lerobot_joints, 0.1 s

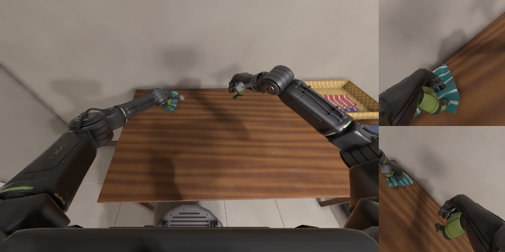R joints 59 48 -53 104 46 -61 34, 589 -198 961, 25 8 -97, 93 26 26, 19, tips 15 30 124, 21 64 125, 4 64 125, -13 64 122, -27 66 109. L joints 68 15 -86 48 35 -39 57, 716 119 782, 20 -1 -98, -98 3 -20, 26, tips 15 -26 124, 21 -68 125, 4 -67 125, -13 -68 122, -28 -69 109. Torso joints 393. Base. Head 0 52. Camera 99 -1 1354, 61 0 -79, 0 -100 0
{"right_j1.pos": 58.9, "right_j2.pos": 48.5, "right_j3.pos": -52.9, "right_j4.pos": 104.2, "right_j5.pos": 45.7, "right_j6.pos": -61.5, "right_j7.pos": 33.9, "right_grip.pos": 20, "right_thumb_x.pos": 14.8, "right_thumb_y.pos": 30.1, "right_thumb_z.pos": 123.9, "right_index_x.pos": 20.8, "right_index_y.pos": 63.7, "right_index_z.pos": 125.0, "right_middle_x.pos": 4.4, "right_middle_y.pos": 64.2, "right_middle_z.pos": 125.1, "right_ring_x.pos": -12.7, "right_ring_y.pos": 64.2, "right_ring_z.pos": 121.8, "right_little_x.pos": -27.4, "right_little_y.pos": 66.1, "right_little_z.pos": 109.0, "left_j1.pos": 68.1, "left_j2.pos": 14.8, "left_j3.pos": -85.7, "left_j4.pos": 47.9, "left_j5.pos": 34.7, "left_j6.pos": -38.6, "left_j7.pos": 56.7, "left_grip.pos": 27, "left_thumb_x.pos": 14.9, "left_thumb_y.pos": -26.2, "left_thumb_z.pos": 124.3, "left_index_x.pos": 20.7, "left_index_y.pos": -67.6, "left_index_z.pos": 125.2, "left_middle_x.pos": 3.8, "left_middle_y.pos": -66.8, "left_middle_z.pos": 125.2, "left_ring_x.pos": -12.9, "left_ring_y.pos": -67.6, "left_ring_z.pos": 121.7, "left_little_x.pos": -27.9, "left_little_y.pos": -69.4, "left_little_z.pos": 109.4, "t1.pos": 392.6, "forward.pos": 0.0, "left.pos": 0.0, "turn_left.pos": 0.0, "pan.pos": 0.0, "tilt.pos": 51.9}

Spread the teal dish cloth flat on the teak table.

{"right_j1.pos": 58.9, "right_j2.pos": 48.5, "right_j3.pos": -52.9, "right_j4.pos": 104.2, "right_j5.pos": 45.7, "right_j6.pos": -61.5, "right_j7.pos": 33.9, "right_grip.pos": 20, "right_thumb_x.pos": 14.7, "right_thumb_y.pos": 30.2, "right_thumb_z.pos": 123.9, "right_index_x.pos": 20.8, "right_index_y.pos": 63.6, "right_index_z.pos": 125.0, "right_middle_x.pos": 4.3, "right_middle_y.pos": 63.9, "right_middle_z.pos": 125.2, "right_ring_x.pos": -12.7, "right_ring_y.pos": 64.3, "right_ring_z.pos": 121.8, "right_little_x.pos": -27.6, "right_little_y.pos": 66.4, "right_little_z.pos": 108.7, "left_j1.pos": 68.3, "left_j2.pos": 14.5, "left_j3.pos": -85.6, "left_j4.pos": 47.1, "left_j5.pos": 35.9, "left_j6.pos": -38.7, "left_j7.pos": 55.5, "left_grip.pos": 19, "left_thumb_x.pos": 14.9, "left_thumb_y.pos": -30.2, "left_thumb_z.pos": 124.3, "left_index_x.pos": 20.7, "left_index_y.pos": -62.6, "left_index_z.pos": 125.2, "left_middle_x.pos": 3.8, "left_middle_y.pos": -61.8, "left_middle_z.pos": 125.2, "left_ring_x.pos": -12.9, "left_ring_y.pos": -62.6, "left_ring_z.pos": 121.7, "left_little_x.pos": -27.9, "left_little_y.pos": -64.4, "left_little_z.pos": 109.4, "t1.pos": 392.6, "forward.pos": 0.0, "left.pos": 0.1, "turn_left.pos": 0.0, "pan.pos": 0.1, "tilt.pos": 51.8}
